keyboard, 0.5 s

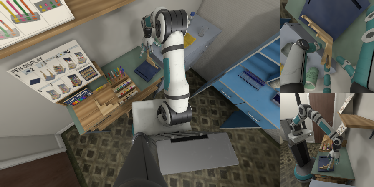R 79 690 711, 12 99 -1, -54 7 84, 53, tips 0 -35 146, 112 -36 129, 20 28 147, -20 28 146, -111 -36 131. Base. Camera 1706, 0 93 36, 100 0 0

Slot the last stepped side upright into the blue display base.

> a28 r46 s31 q3 x1
